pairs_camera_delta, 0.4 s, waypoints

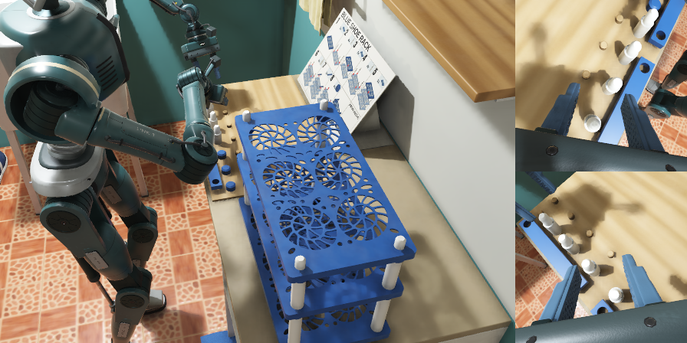R -124 -214 1581, 23 10 97, 94 23 -25, 47. L -155 -305 1718, 29 94 20, -86 35 -38, 48. Base. Camera 1086, -1 -73 -69

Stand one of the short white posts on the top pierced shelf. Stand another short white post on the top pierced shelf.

R: position x=-18 y=+15 z=+73 rotation rx=-0.2 ry=-1.6 rz=-2.5 | L: position x=-20 y=+6 z=+41 rotation rx=+0.4 ry=+2.7 rz=+1.8 | base forward=+0 left=+0 turn_left=+0.0
